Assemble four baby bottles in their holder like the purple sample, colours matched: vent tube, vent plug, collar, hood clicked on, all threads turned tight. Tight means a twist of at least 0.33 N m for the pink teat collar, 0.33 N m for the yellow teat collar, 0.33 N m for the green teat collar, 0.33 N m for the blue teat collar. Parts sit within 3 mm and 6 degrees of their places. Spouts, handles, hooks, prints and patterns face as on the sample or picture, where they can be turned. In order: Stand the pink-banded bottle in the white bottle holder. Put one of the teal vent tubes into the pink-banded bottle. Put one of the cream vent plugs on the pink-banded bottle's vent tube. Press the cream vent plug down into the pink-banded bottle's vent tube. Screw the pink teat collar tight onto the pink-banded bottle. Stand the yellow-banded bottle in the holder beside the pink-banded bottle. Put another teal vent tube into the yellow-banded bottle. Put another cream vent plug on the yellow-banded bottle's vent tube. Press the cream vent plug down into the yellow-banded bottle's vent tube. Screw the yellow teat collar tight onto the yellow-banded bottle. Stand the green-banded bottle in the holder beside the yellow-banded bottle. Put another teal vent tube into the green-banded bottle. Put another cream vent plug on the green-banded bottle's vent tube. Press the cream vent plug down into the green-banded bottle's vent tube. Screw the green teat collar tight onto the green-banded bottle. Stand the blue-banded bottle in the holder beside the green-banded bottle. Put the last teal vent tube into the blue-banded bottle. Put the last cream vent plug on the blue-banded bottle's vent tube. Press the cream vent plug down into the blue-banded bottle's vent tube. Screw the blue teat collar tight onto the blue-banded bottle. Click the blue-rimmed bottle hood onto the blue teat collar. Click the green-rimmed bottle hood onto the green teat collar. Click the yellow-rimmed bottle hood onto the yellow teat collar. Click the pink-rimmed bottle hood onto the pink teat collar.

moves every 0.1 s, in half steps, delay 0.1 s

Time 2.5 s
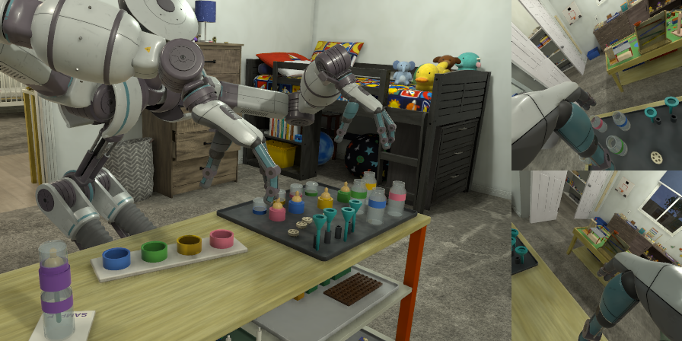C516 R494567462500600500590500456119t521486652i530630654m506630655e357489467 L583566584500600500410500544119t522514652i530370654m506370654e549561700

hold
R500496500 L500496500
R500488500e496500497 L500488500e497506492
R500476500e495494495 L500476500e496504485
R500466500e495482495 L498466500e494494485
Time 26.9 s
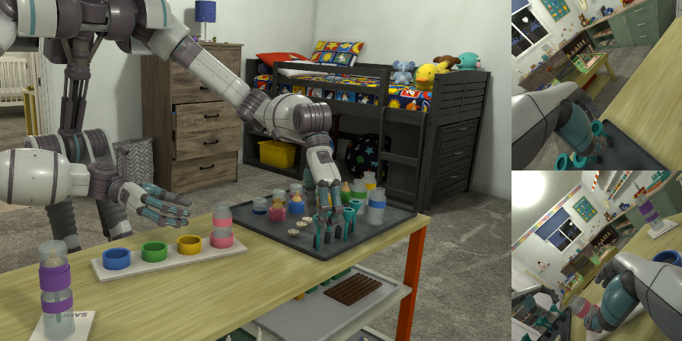C516 R458602517596526506507500400072t521512653i530604655m506604654e303568502 L543600517500600500467500595044t521475653i530411655m506410654e505557651

Lt500496500i500506500m500505500
Lt500496500i500506500m500505500
Lt500495500i500506500m500505500
Lt500495500i500506500m500505500
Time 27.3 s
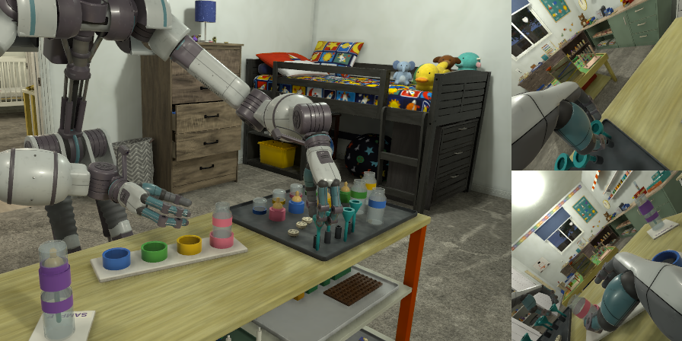C516 R458602517596526506507500400072t521512653i530604655m506604654e303568502 L543600517500600500467500595033t522470653i530418655m506416654e505557651

Lt500499500i500501500m500505500
Lt500495499i500504499m500501500
Lt501485496i500509497m500503498
Lt502477493i499514495m500505497
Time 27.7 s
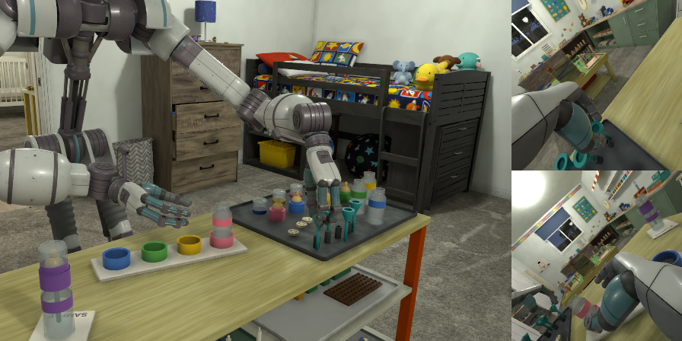C516 R458602517596526506507500400072t521512653i530604655m506604654e303568502 L543600517500600500467500595029t521469654i530421655m506420655e505557651

Lt502479494
L500498500t502479495i499514496m500508498
L500488500m500509497
L500472500t502480495i500514496
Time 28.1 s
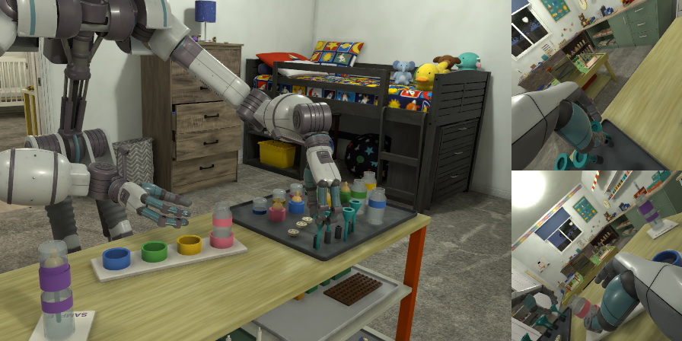C516 R458602517596526506507500400072t521512653i530604655m506604654e303568502 L543600517500600500467500595024t522465653i530423654m506419654e506557651

L500448500t502479494
L496428499
L478416501t502478493i499514495
L453416501m501509497
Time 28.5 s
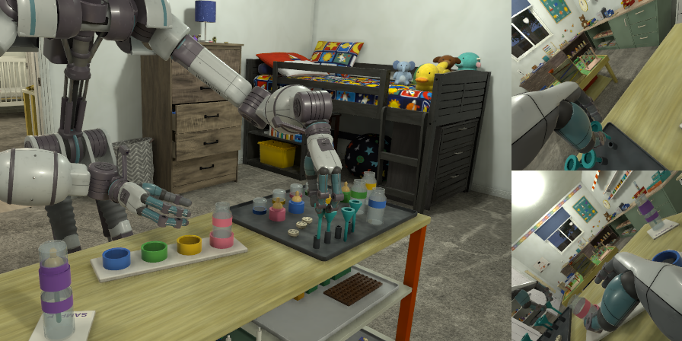C516 R458602517596526506507500400072t521512653i530604655m506604654e303568502 L543588517500600500467500594023t522465653i530424654m505419654e508553651

L431428502500502500500e512484504
L419438502
L409454503
L403462502
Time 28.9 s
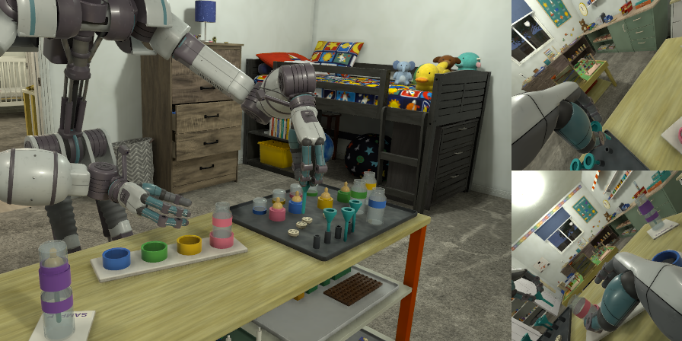C516 R458602517596526506507500400072t521512653i530604655m506604654e303568502 L528573517501600499468501595023t522465653i530424654m506419654e509551652

L400470504
L398474503502502502500
L396482503
L396488503
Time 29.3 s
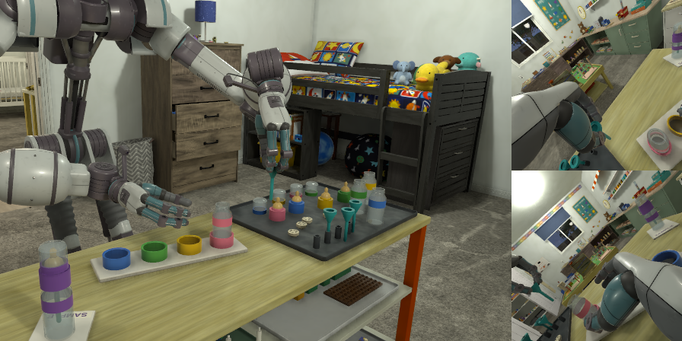C516 R458602517596526506507500400072t521512653i530604655m506604654e303568502 L506567518500600500469500595023t522465653i530424654m506419654e507554650

L402498504t500479493
L411506503
L433510502
L457508502
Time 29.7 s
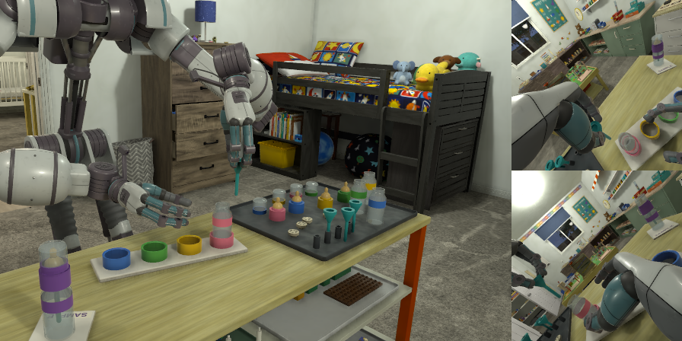C516 R458602517596526506507500400072t521512653i530604655m506604654e303568502 L488567519500600500469500595023t521465653i530424654m506419654e504558647

L480506501
hold
hold
hold
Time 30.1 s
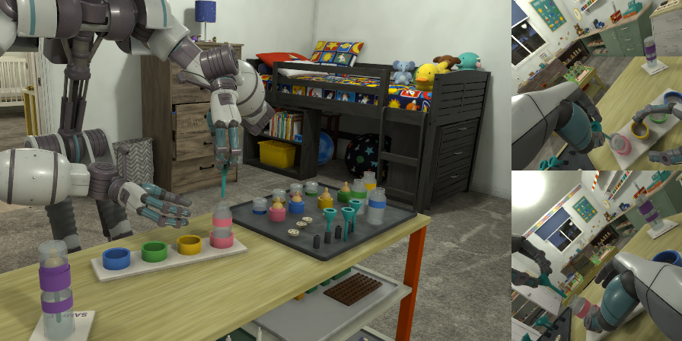C516 R458602517596526506507500400072t521512653i530604655m506604654e303568502 L482568519500600500469500595023t521465652i530424654m506419655e503560646

L500518500
L500542500
L500572500e486520526
L500588500e483524530
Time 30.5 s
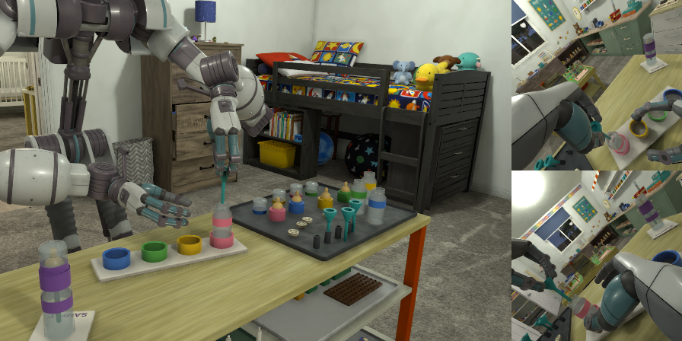C516 R458602517596526506507500400072t521512653i530604655m506604654e303568502 L482574519500600500469500595023t521465652i530424654m506419655e502561647

L500584500
L500568500
L500544500t502479494m501510496
L500532502
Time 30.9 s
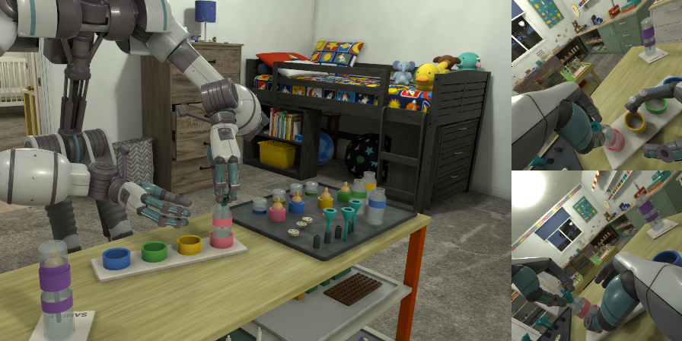C516 R458602517596526506507500400072t521512653i530604655m506604654e303568502 L482591519500600500469499595023t521465652i530424654m506419654e498567653

L500516502
L500506500
hold
hold
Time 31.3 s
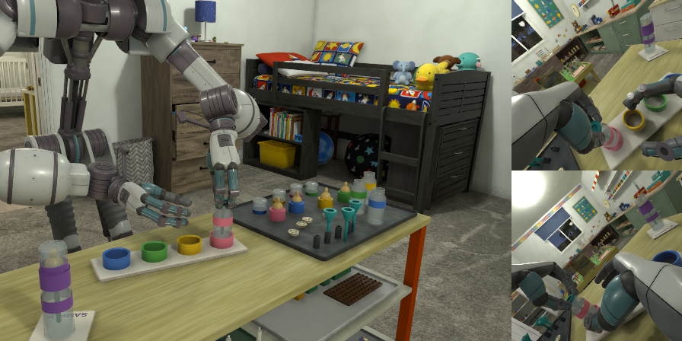C516 R458602517596526506507500400072t521512653i530604655m506604654e303568502 L482593519500600500469500595023t521465653i530425654m506419654e497567654

Lt501484496i500510497m500508497
Lt500494499i500503499m500503499
Lt500501500i500499500m500499500
L500502500500498500500
Li500499500m500499500
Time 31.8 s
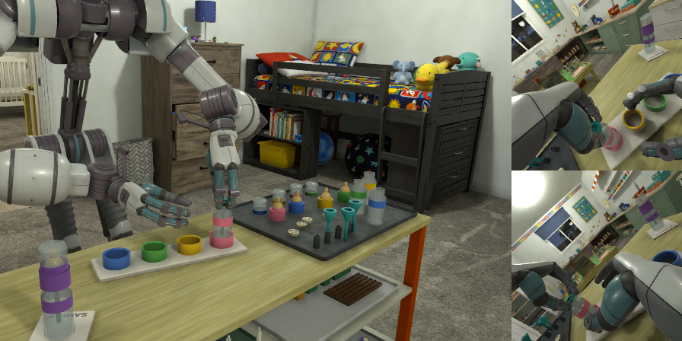C516 R458602517596526506507500400072t521512653i530604655m506604654e303568502 L482593519500600500468500595027t521468653i530423654m506418654e497568653

L500500500500498500500t500500499m500499500
L502498500t500502500i500497500m500497500
L500492500t500506500i499491500m500493500
L500478500t501510501i499483500m500490500
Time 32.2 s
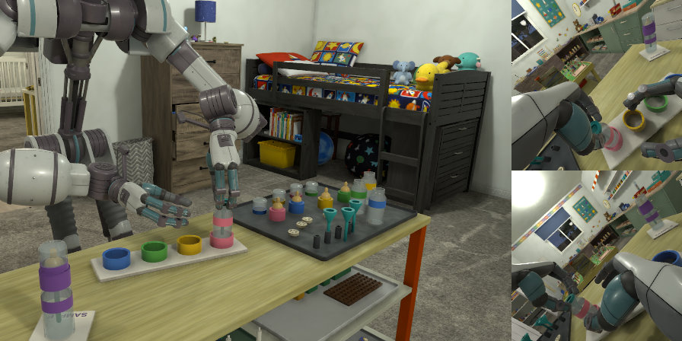C516 R458602517596526506507500400072t521512653i530604655m506604654e303568502 L482593519500600500467500595030t521469653i530421654m506415654e497568653

L502464500t501507500i500487500m500493500
L517448509i500494500m500497500
L535440521
L562454535500498500500
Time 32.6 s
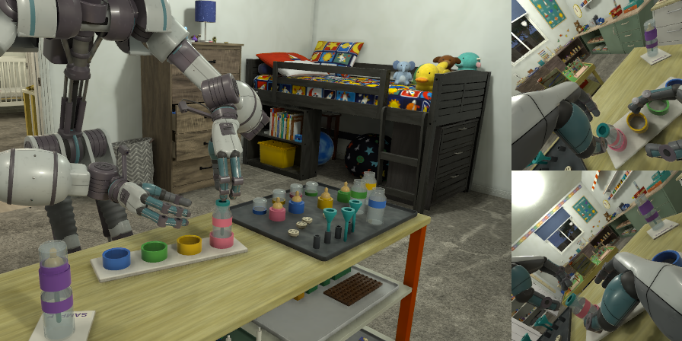C516 R458602517596526506507500400072t521512653i530604655m506604654e303568502 L486582521500600500467500595049t522477653i530407654m506407655e500564654

L580480548
L585510553500498500500e522470570
L586530551500498500500
L582544548
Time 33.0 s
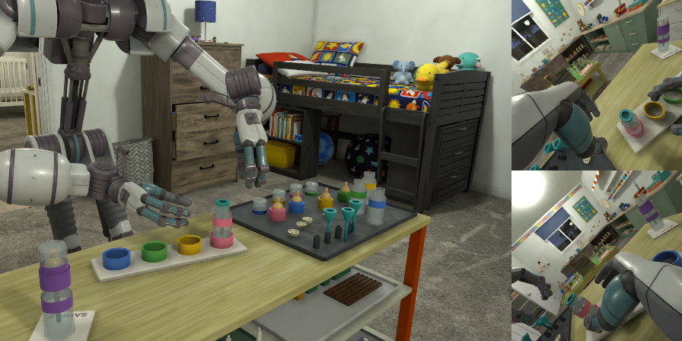C516 R458602517596526506507500400072t521512653i530604655m506604654e303568502 L503583531500600500466500594049t522477653i530408654m506407655e505558667

L578552546500498500500
L574556545500496500500
L572560545
L572560545
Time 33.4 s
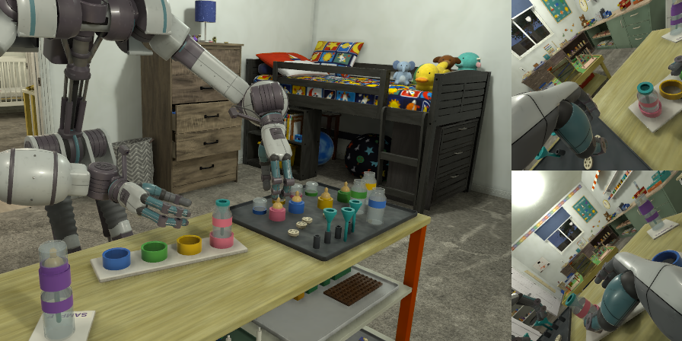C516 R458602517596526506507500400072t521512653i530604655m506604654e303568502 L517593540500600500464500593049t522477653i530408654m506407655e504556677

L572562545500498500500
L567558540
L561552537500498498500
L547540527
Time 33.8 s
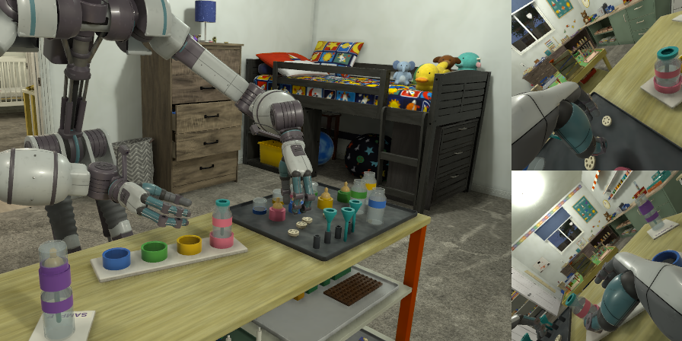C516 R458602517596526506507500400072t521512653i530604655m506604654e303568502 L533607550500600500463500593049t522477653i530408654m506407655e503554687

L532528519
L515514510500498500500
hold
hold
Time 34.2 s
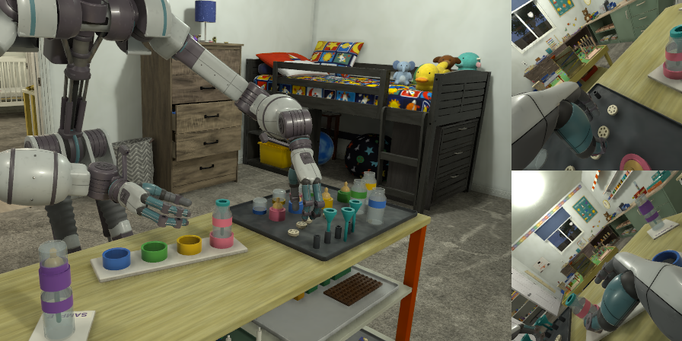C516 R458602517596526506507500400072t521512653i530604655m506604654e303568502 L538611552500600500463500593049t522477653i530408654m506407655e503554688

hold
hold
L500512498t500499501i500501500m500502500
L500526498t500498500m500501500
L500538500t500491499i500506499m500503499
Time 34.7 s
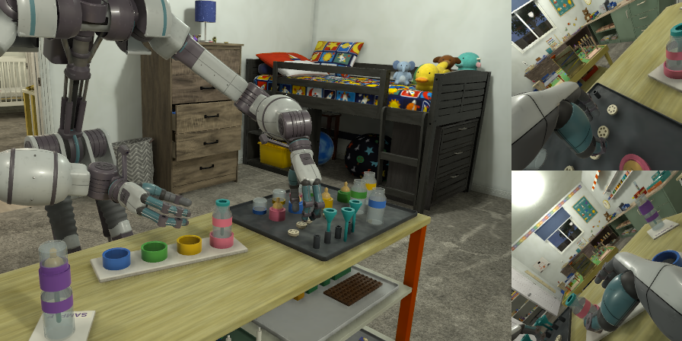C516 R458602517596526506507500400072t521512653i530604655m506604654e303568502 L538613552500600500462500593047t522476653i530408654m506409655e502555688

L500538500t500498500i500502500m500501500e494506499
L498532500t500494500i500504500m500503500
L500520500t500503501i500498501m500500501
L498512502
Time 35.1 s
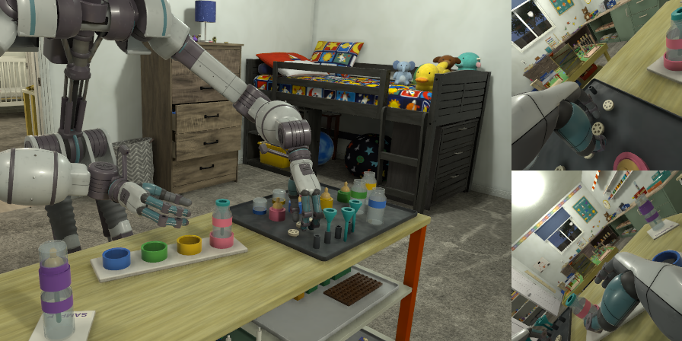C516 R458602517596526506507500400072t521512653i530604655m506604654e303568502 L538620552500600500462499593039t522471653i530412654m506411654e501556687

Lm500499500
L500502500
hold
Lt500497500i500502500m500502500
Lt500494500i500505500m500505500
Lm500505500
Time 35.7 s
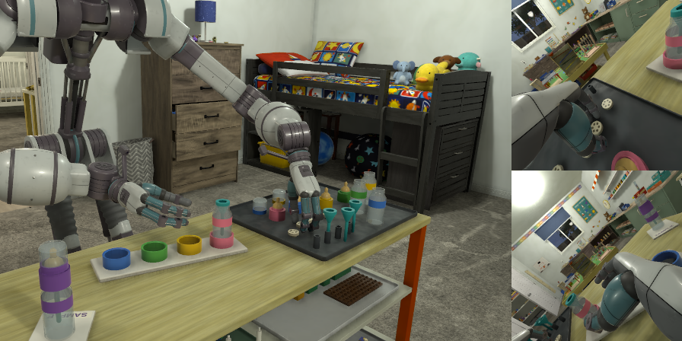C516 R458602517596526506507500400072t521512653i530604655m506604654e303568502 L538620552500600500462500593041t522473653i530412655m506411655e501557687

Lt500495500i500506500m500505500
Lt500495500i500506500m500505500
Li500506500m500505500
Lt500496500i500506500m500505500
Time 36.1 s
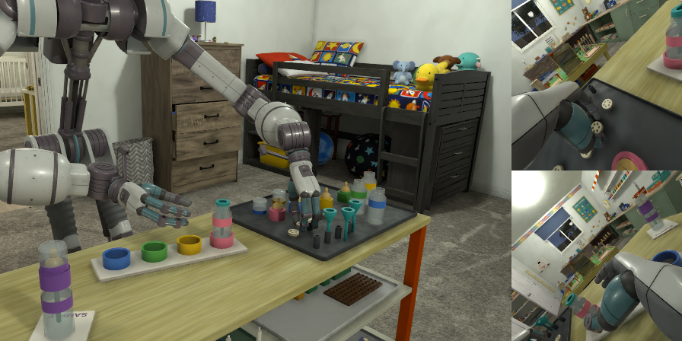C516 R458602517596526506507500400072t521512653i530604655m506604654e303568502 L538620552500600500462500593030t522467653i530417655m506417655e501557687

Lt500496500i500506500m500505500
Lt499500500i500502500m500505500
Lt500494498i500505498m500501499
Lt501485496i500510497m500503498
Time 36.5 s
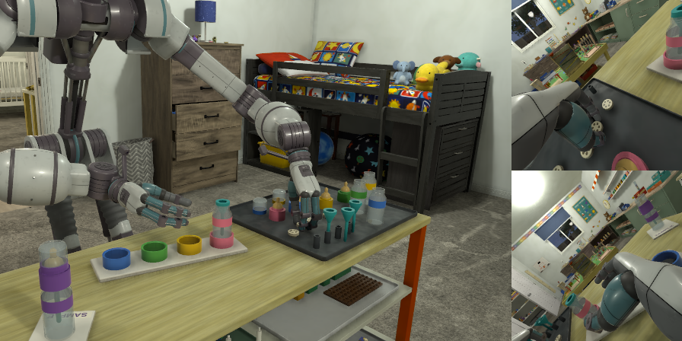C516 R458602517596526506507500400072t521512653i530604655m506604654e303568502 L538619552500600500462500593024t522466654i530421655m506422655e501557687

Lt502476493i500514495m501505497
L500500500t502476492i500515495m501507497
L500486500i499516495m501508497
L496468497t501480494i499514496
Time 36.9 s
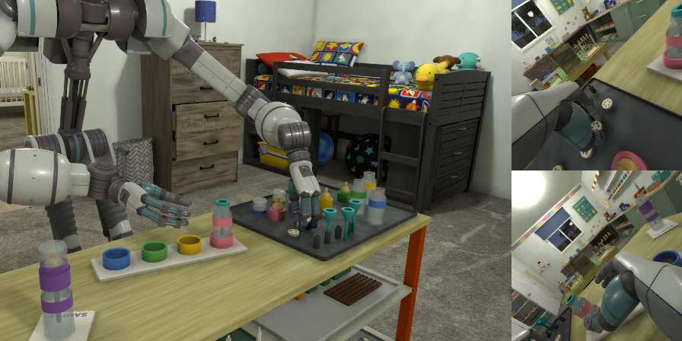C516 R458602517596526506507500400072t521512653i530604655m506604654e303568502 L538620552500600500462500593020t522462653i530422655m506421654e501556688

L483442489t501485496i499511497m500506498
L465426479500502500500
L444422466500504500500t501483495i500512496m500507498
L430428455500504500500t501484496i500511497m500506498
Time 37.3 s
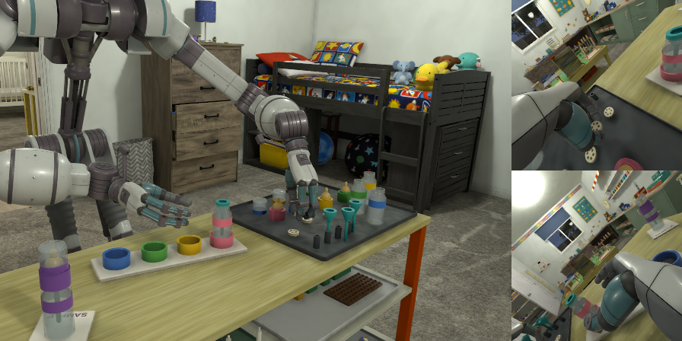C516 R458602517596526506507500400072t521512653i530604655m506604654e303568502 L533607549500600500463500593021t522463653i530422655m506421654e503554686

L418438450t501482495i499513496m500507498
L414442449500504500500t502479494i499514496m501508497
L411450447t502477493i499515495
L409456446502504500500e501516436
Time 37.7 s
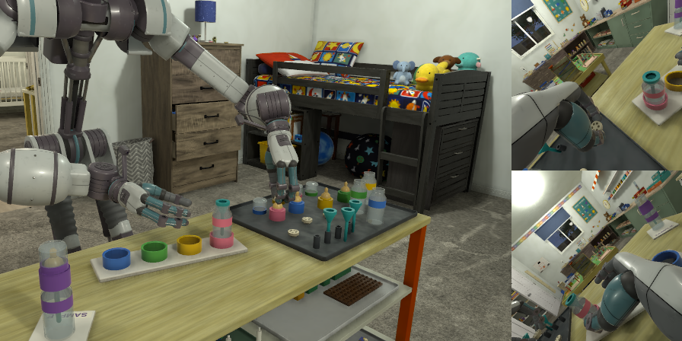C516 R458602517596526506507500400072t521512653i530604655m506604654e303568502 L515594539501600500466501594020t522463653i530422655m506422655e503558676

L407460444e498516429
L407464442500504502500
L409472444500504502500
L414482449
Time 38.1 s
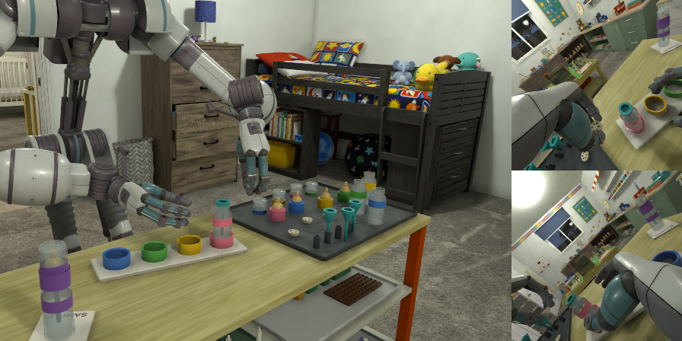C516 R458602517596526506506500400072t521512653i530604655m506604654e303568502 L498586528500600500467500595020t522463653i530423655m506421655e503560664

L431490460500502500500t502480494i499514496
L453496473t502477493i499515495
L478498487
Lt501483495i500511496m500506497
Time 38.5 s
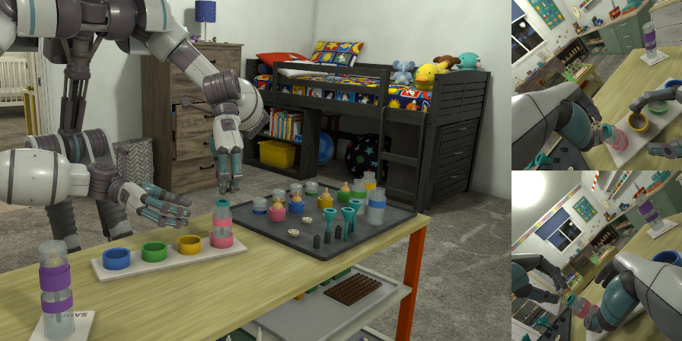C516 R458602517596526506507500400072t521512653i530604655m506604654e303568502 L483583519500600500469500595020t522463653i530423655m506421655e499565651

Lt501484496
Lm500506498
L500504500
L500512500
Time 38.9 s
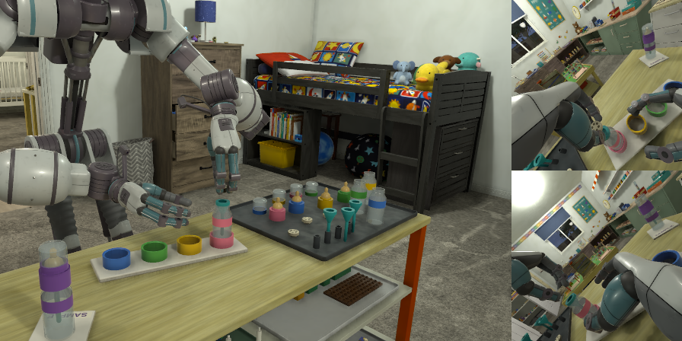C516 R458602517596526506507500400072t521512653i530604655m506604654e303568502 L483583519500600500469500595020t522463653i530423654m505422654e499565651

L502522502
L502526502
L500526502
L498522500
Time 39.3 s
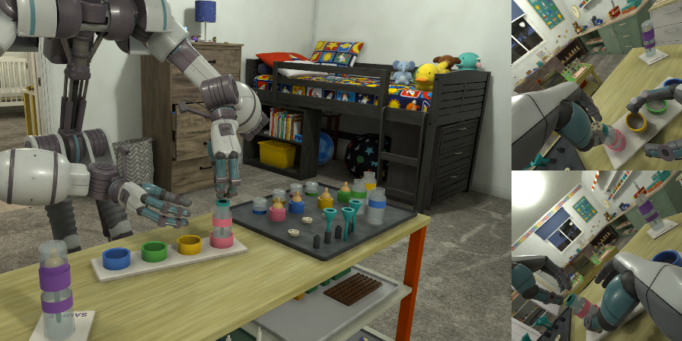C516 R458602517596526506507500400072t521512653i530604655m506604654e303568502 L483587519500600500469500595020t522463653i530423654m505422654e498566652

L500518500
L500510500
Lt502480494i499511497
L500508500t502478493i499513496m501506498
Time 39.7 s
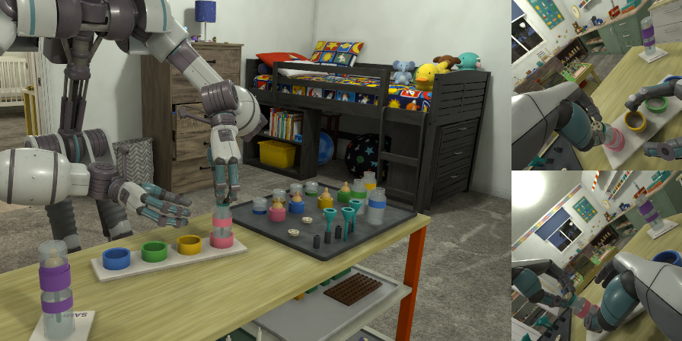C516 R458602517596526506507500400072t521512653i530604655m506604654e303568502 L483590519500600500469500595020t522464653i530423654m505422654e497567653

Lt502476492i499514496m501507498
hold
L500500500500500500500
Li499515495m500506498
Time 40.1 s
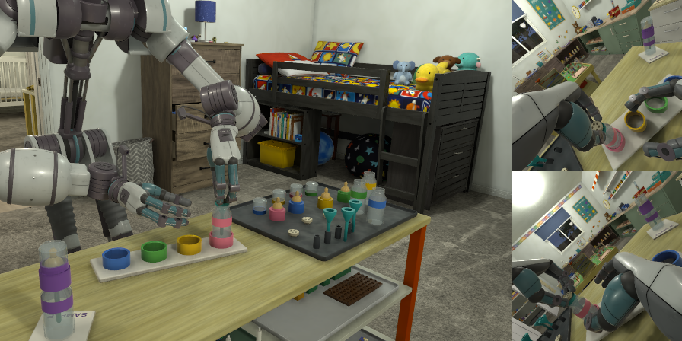C516 R458602517596526506507500400072t521512653i530604655m506604654e303568502 L483590519500600499469501595020t523463653i530423655m506423653e497567653

hold
hold
L500500500500500500500
hold
hold
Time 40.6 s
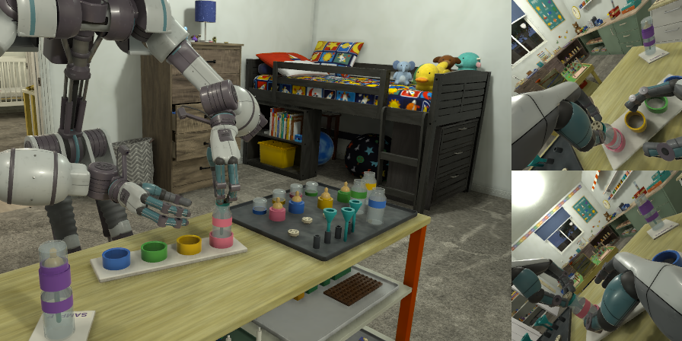C516 R458602517596526506507500400072t521512653i530604655m506604654e303568502 L483590519501600499469501595020t523463653i530423655m505422654e497567654

hold
Lt501478493i499514495
L500504500t500489497i500507498m501503499
L500506500502498502500t500501500i501500500m500501500
Li500499500m500499500
hold
